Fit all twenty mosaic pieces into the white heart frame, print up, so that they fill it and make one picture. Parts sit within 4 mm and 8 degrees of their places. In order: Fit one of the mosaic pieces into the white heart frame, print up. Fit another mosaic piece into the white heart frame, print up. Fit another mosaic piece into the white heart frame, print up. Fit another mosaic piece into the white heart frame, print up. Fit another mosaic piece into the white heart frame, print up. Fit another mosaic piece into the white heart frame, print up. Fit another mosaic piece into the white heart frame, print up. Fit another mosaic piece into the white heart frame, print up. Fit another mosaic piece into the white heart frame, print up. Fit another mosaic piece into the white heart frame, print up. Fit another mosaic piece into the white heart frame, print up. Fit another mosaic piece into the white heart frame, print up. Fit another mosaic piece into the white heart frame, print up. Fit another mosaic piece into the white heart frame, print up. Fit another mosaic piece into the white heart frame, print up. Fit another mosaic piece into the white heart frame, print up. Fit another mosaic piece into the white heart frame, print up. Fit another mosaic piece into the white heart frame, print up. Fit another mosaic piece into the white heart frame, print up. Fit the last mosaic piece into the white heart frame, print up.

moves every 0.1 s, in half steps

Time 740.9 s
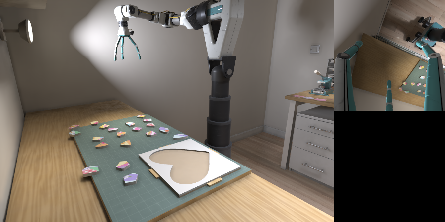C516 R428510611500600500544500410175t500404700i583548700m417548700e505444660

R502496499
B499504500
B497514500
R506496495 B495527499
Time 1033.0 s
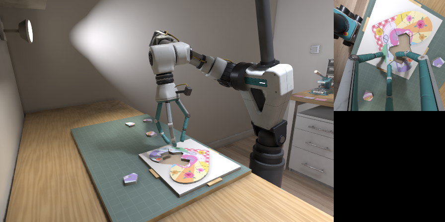C516 R502576415513598488413505452043t500472700i524514699m476514700e494490512

R417494621501456511500e489526610
R416498623503454511500e492532606
R416496623503456511500e499530604
R418496623503454511500e503532599
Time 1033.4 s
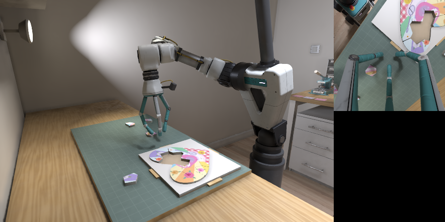C516 R489576434509599491426501432043t500472700i524514699m476514700e493494532

R416498623503456509500e509530595
R416498623505454510500e514532592
R416498623505454510500e515534586
R416498623505454510500e517534581
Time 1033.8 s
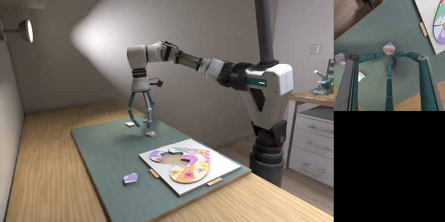C516 R472576459505600495451498413043t500472700i524514699m476514700e495500549

R416502623506456508500e519534575
R417504621506456508500e519532569
R424506613506460508500e519530562
R435506597506464508500e518528551
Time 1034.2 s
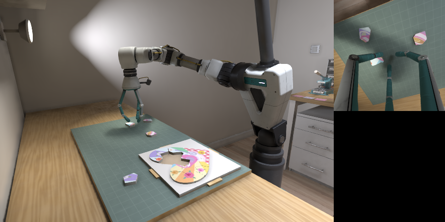C516 R457577481502600498474499403043t500472700i524514699m476514700e499505562

R456506568505474506500e512518531
R475504540503484503500e505514516
R490502518
hold
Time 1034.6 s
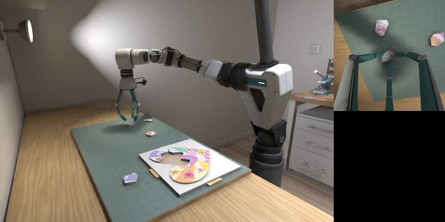C516 R452578488501600500484500401043t500472700i524514699m476514700e501508566

hold
R503496497
hold
hold
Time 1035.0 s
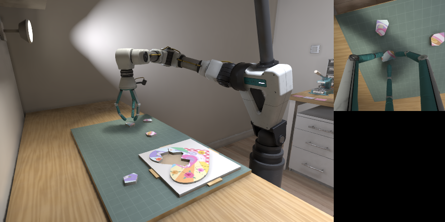C516 R452578488500600500484500401043t500472700i524514699m476514700e501508566

hold
R502508499
R502518499
R502528501
R502530499
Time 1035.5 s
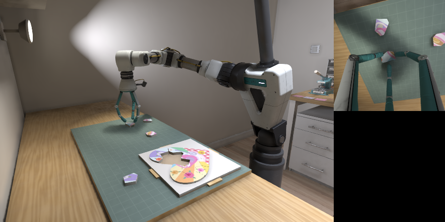C516 R452581488500600500484500401043t500472700i524514699m476514700e501509566

R504526499
R502520499
hold
R502504499
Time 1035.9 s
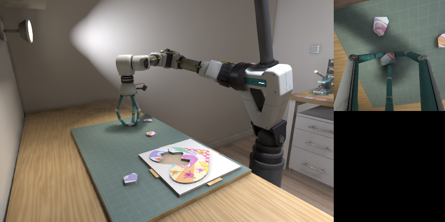C516 R452585488500600500484500401043t500472700i524514699m476514700e501511567

hold
Rt500503500i498499500m503499500
Rt500505500i496498500m504498500
Rt500505500m504498500
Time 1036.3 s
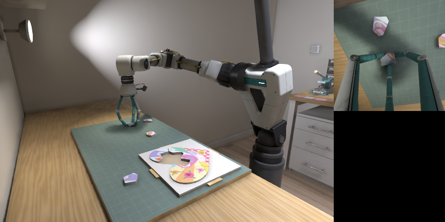C516 R452586488500600500484500401037t500476700i522512699m479513700e501511567

Rt500506500i496498501m504497500
Rt500502499i498499500m502498499
Rt500506498i493496498m508495498
Rt500509497i490494496m512493496
hold
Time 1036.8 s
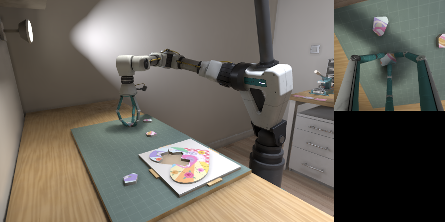C516 R452586488500600500484500401034t500477699i520512699m480512700e501511567

hold
R502490499m510493497
R505480497
R510468488499496502500
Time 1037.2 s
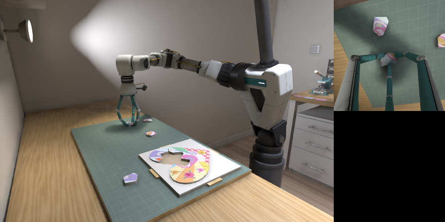C516 R452585488500600500484500401033t500478699i520512699m480513699e501511567

R516460474499494502500
R532456445499488502500e489474467
R547458416500482500500e482466450
R563468392499476502500e477468432
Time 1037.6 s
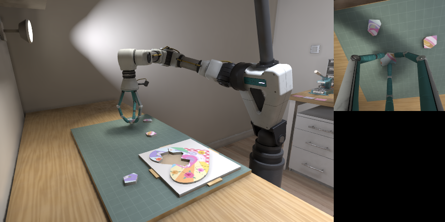C516 R456578480499600499490499400033t500478699i520512699m480513699e499506562

R571482377499474502500e473470425
R573492372498474501500
R573494370498472501500
R575498370498472501500e475484403
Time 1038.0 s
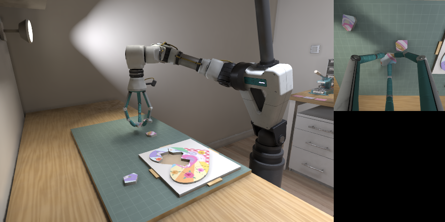C516 R468576458498600499506499400033t500478699i520512699m480513699e494501547

R573498370498472501500t500508498m510492496e479484397
R575498370498472501500e484484395
R575498370498472501500e488490390
R573500370498472501500e493492385
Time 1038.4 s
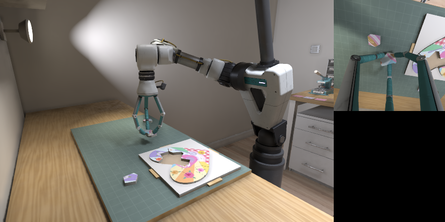C516 R480576435498600498523499403033t500477699i520512699m480512699e491498527

R573498370497472503500e499496380
R575504370497472503500e504502378
R573512372497474503500e511504376
R567516383497476503500
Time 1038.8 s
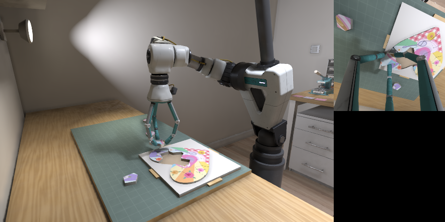C516 R492577412497600497539498408033t500477699i520512699m480512699e492496506

R558516399497478503500
R543514427498484501500
R526512456500490500500
hold
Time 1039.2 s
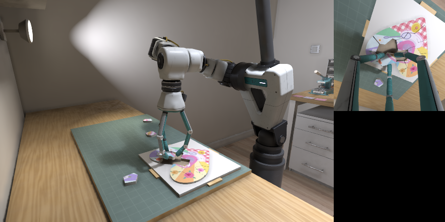C516 R500580397496600496549498413033t500477699i520512699m480512699e494498491

R506500494
R502498499498500501500
Rm509492497
hold
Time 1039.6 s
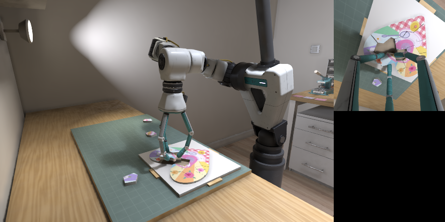C516 R501580396496600495550498413033t500477699i520512699m480512699e494499491

hold
R502500499502500499500
R502502499504502499500
R505506497
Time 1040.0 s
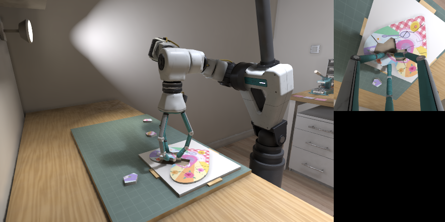C516 R501580396496600496549499413033t500477699i520512699m480512699e494499490

R505506497
R502508499502500501500
R502508501
R502510501
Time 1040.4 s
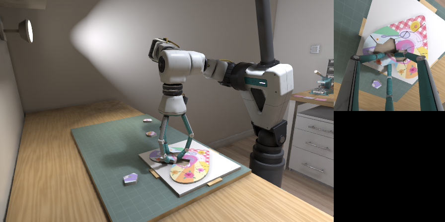C516 R501582396496600497549500413033t500477699i520512699m480512699e494500489

R502510499
R501506498
R499502496
hold
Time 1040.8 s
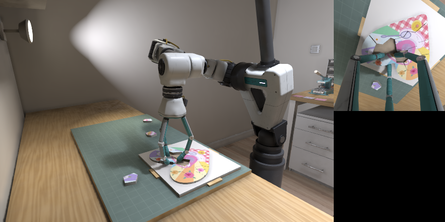C516 R501584396496600498549500413033t500477699i520512699m480512699e494501489

Rt500506499i494495498m507494498
Rt500502499i498498499m502498499
Rt500499500i500501500m499500500
Rt500499500i501501500m499501500
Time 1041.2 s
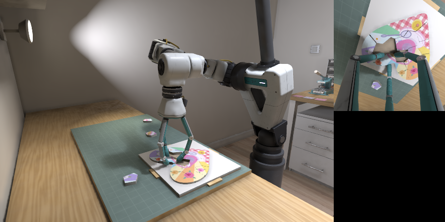C516 R500584396496600498549500413036t500476699i520512699m478512699e494501489

Rt500499500i502501500m499501500
Rt500498500i502501500m498501500
hold
R502498499t500498500
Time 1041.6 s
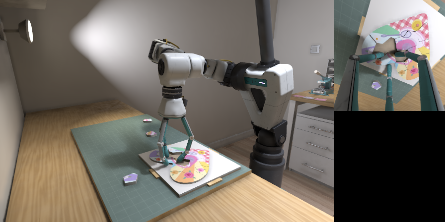C516 R500584396496600498549500413041t500473700i523513699m476514699e494501489

Ri501500500
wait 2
R501496502492500493500
R498492506482500484500e479518548
R495490509477500478500
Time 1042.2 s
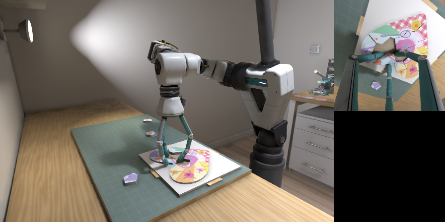C516 R500583396501600491549492413042t500473699i523513699m476514699e493502492

R495490509475500478500
R499494502484498485500i501501500
R501496496
R503498490
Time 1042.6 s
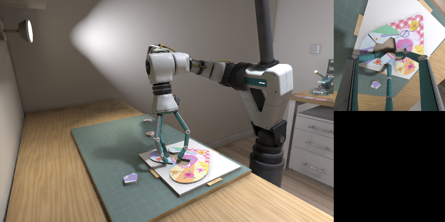C516 R500582396510598482548480415042t500473699i524514699m476514699e489505500

hold
R502500494
hold
R502498501
R501498504
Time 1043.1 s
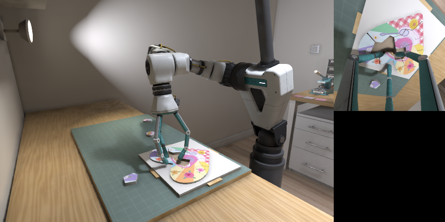C516 R500582395510598482548480415043t500472700i524514699m476514699e489506499

hold
hold
hold
hold
R504492501
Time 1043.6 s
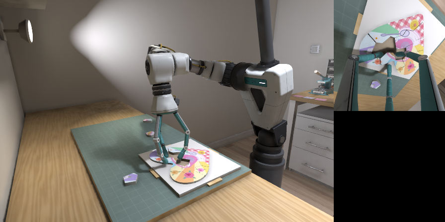C516 R500582396510598482548480415043t500472700i524514699m476514699e489506500

R502486499500502500500
R495478494500508500500
R488472486504516499500t500497500i502501500m498502500
R469470472509532499500
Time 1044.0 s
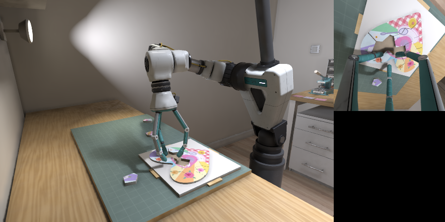C516 R499579395509598483544480413044t500472700i525514699m476514699e490505499

R453472456513550498500m498501500e524476436
R437480445517566499500
R429488438519574500500
R426496435518578501500
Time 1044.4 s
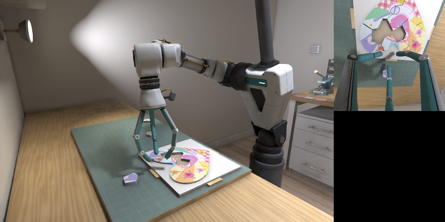C516 R488576387506599489511489401048t500469700i526515699m474515699e495501486

R426502435518578503500
R430506441515572505500e557518383
R440508450513564506500e557526388
R459504464508546507500
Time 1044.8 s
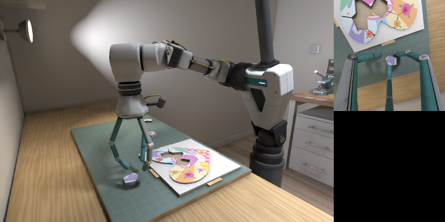C516 R475577377503600498467499406048t500469700i526515699m474515699e504504466

R477502480505528506500
R490500493
hold
hold
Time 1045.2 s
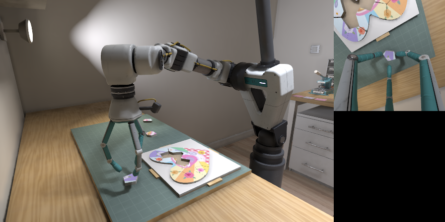C516 R472578375500600500456500410048t500469700i526515699m474515699e507506461

hold
hold
R502508501
R502520499
R502530499
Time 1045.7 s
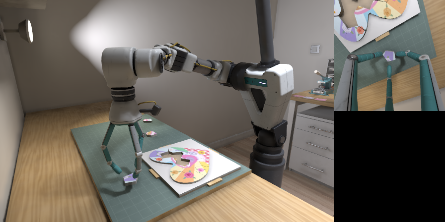C516 R471580375500600500456500410048t500469700i526515699m474515699e507506461

R502532501
R504526501
R504518501
R504510499
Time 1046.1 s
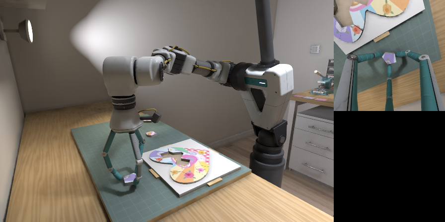C516 R471585375500600500456500410048t500469700i526515699m474515699e506509461

hold
hold
Rt500503500i498499500m502499500
R502498501t500505500i496498500m504498500
Rt500505500m504497500
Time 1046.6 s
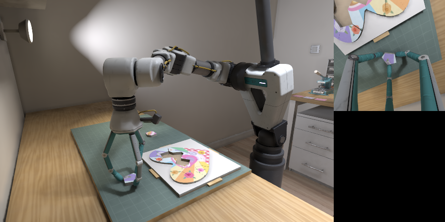C516 R472585375500600500456500410045t500471700i525515699m475515699e505509461

Rt500505500i497498500m504497500
Rt500502500i499499500m502499500
Rt500506498i493496498m507496498
Rt500509497i489494497m511493496
hold
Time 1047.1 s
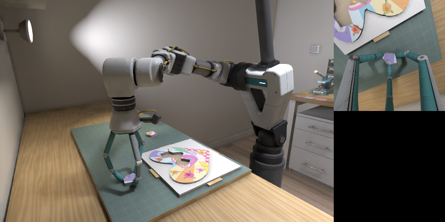C516 R471585375500600500456500410039t500475699i523514699m477514700e505509461

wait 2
R504498501
hold
R504498501
hold
R504498501
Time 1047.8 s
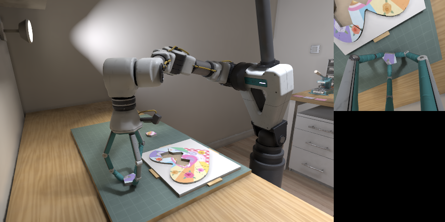C516 R472585375500600500456500410039t500475699i522514699m478514699e505509461

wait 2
R504492501
R504482501
R510470507500502500500
R518460518e497472518
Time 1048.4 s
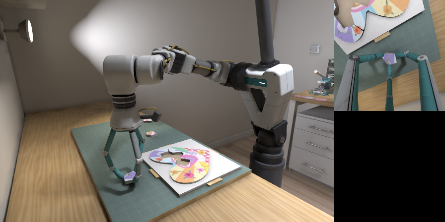C516 R472583375500600500456500410039t500475699i522513699m478514699e505508462

R534456538500502500500
R549458557500504500500
R563470574
R572484585500506500500e468454597
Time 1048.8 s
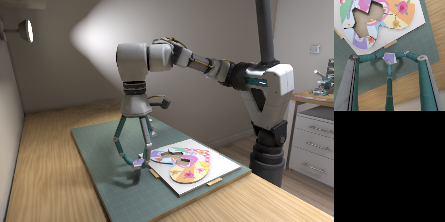C516 R478577382500600500454500411039t500475699i522513699m478514699e501499474

R576500588499506498500e471464596
R576508588499506498500e476470591
R570516580e481482576
R562518569501504498500e486490560
